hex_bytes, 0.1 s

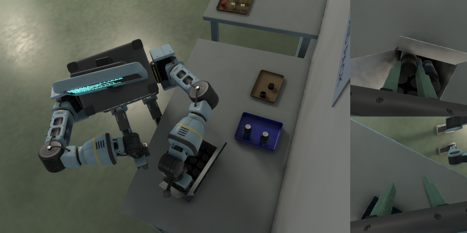R -324 1244 472, 0 100 0, -29 0 96, 52. L -142 1183 339, 7 100 -6, -82 9 56, 29. Base. Camera 2136, -12 86 49, 99 14 0

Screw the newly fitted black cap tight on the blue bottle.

80080080080080080086F7FB7FC825800800800C54800800800
